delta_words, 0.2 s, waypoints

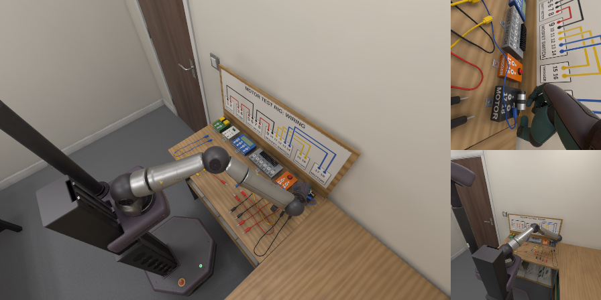R 313 948 410, 57 82 1, -2 0 100, 10, tips 17 29 106, 18 65 108, 6 43 74, -10 40 66, -22 39 59. Base. Camera 1862, -6 80 60, 100 7 0

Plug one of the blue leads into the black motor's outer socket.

R right 3 down 1 near 1 tipaway 2 cw 4 tipleft 2t500500500i500500500m500500500r500500500l500500500 B500500500
